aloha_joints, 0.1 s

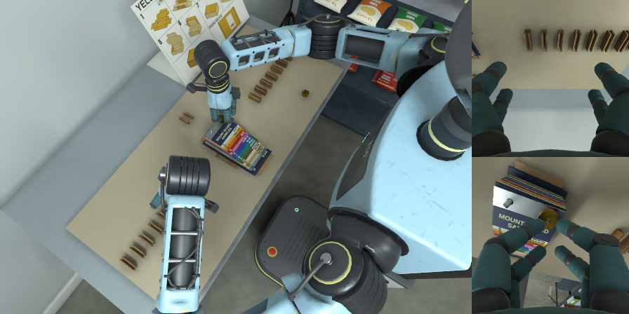R joints 68 14 -69 80 70 -105 129, 477 -35 954, -11 -4 -99, 38 -92 -1, 11, tips 19 -13 131, 19 14 132, -19 13 131, -19 -13 131. L joints 46 65 -43 133 63 -96 -33, 432 240 1019, 34 1 -94, -1 100 1, 98, tips 19 57 131, 19 -57 131, -19 -57 132, -19 57 131. Torso joints 738. Base. Camera 195 329 1674, 23 -34 -91, -83 -55 -1
[0.808, 1.131, -0.755, 2.323, 1.107, -1.668, -0.581, 0.88, 0.019, 0.057, 0.131, 0.019, -0.057, 0.131, -0.019, -0.057, 0.132, -0.019, 0.057, 0.131, 1.180, 0.244, -1.209, 1.399, 1.222, -1.830, 2.243, 0.10, 0.019, -0.013, 0.131, 0.019, 0.014, 0.132, -0.019, 0.013, 0.131, -0.019, -0.013, 0.131, 0.738, 0.000, 0.000, 0.000]

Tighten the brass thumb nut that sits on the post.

[0.806, 1.132, -0.756, 2.324, 1.106, -1.666, -0.581, 0.88, 0.019, 0.058, 0.131, 0.019, -0.057, 0.131, -0.019, -0.057, 0.131, -0.019, 0.057, 0.131, 1.253, 0.256, -1.312, 1.401, 1.244, -1.798, 1.588, 0.10, 0.019, -0.014, 0.131, 0.019, 0.014, 0.131, -0.019, 0.013, 0.132, -0.019, -0.013, 0.132, 0.739, 0.000, 0.000, 0.000]
